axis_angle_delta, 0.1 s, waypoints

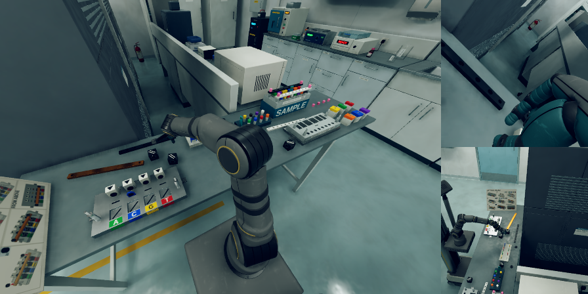R 578 93 101, 14 0 -99, 99 -4 14, 7, tips 13 25 104, 13 53 106, 5 37 62. Base. Camera 11 123 583, 62 -31 -72, -45 -89 0

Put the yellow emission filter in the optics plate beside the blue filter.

position: 6.6 -9.0 -0.1; rotation: 0.40 -0.43 -0.81 1.9; thumb: 0.0 0.1 0.0; index: 0.0 0.0 0.0; middle: 0.0 0.0 0.0
base: 0.0 -0.1 0.0
